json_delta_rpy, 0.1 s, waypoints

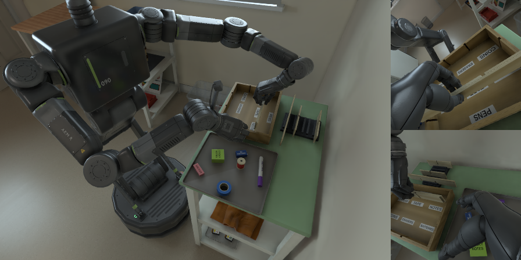R 422 206 966, -44 56 -70, 89 37 -26, 96, tips 15 -12 123, 21 106 124, 4 106 125, -13 107 122, -28 104 102. L 418 457 897, 2 0 -100, 94 35 2, 4, tips 16 -38 125, 23 -57 126, 5 -57 125, -9 -41 58, -20 -38 57. Base. Camera 739 -277 1565, -48 46 -74, 73 68 -5

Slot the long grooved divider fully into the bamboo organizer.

{"right": {"position": {"x": -0.3, "y": -0.2, "z": 0.3}}, "left": {"position": {"x": -0.6, "y": 2.7, "z": -4.2}, "grip": 0.00, "thumb": {"thumb_x": 1.5, "thumb_y": -22.9, "thumb_z": -9.8}, "index": {"index_x": -2.0, "index_y": 11.3, "index_z": -4.2}, "middle": {"middle_x": 0.5, "middle_y": 10.6, "middle_z": -5.6}, "ring": {"ring_x": -0.1, "ring_y": -0.1, "ring_z": -0.4}, "little": {"little_x": 0.5, "little_y": -0.3, "little_z": 0.0}}, "base": {"forward": -0.4, "left": 0.3, "turn_left": 0.0}}
